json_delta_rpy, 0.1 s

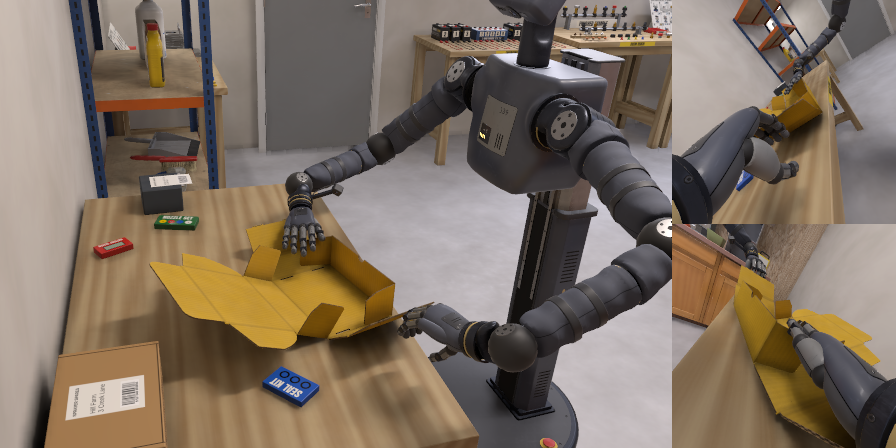R 535 -83 15, 0 50 -86, 31 82 48, 26, tips 49 106 74, 27 143 97, 4 150 106, -18 145 97, -40 124 84. L 453 381 80, 15 -48 -86, -27 82 -50, 41, tips 15 -19 125, 21 -74 126, 4 -75 125, -13 -76 121, -28 -81 110. Base. Camera 928 1199 778, -30 -84 -45, -95 32 4

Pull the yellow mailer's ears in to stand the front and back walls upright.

{"right": {"grip": 0.29}}
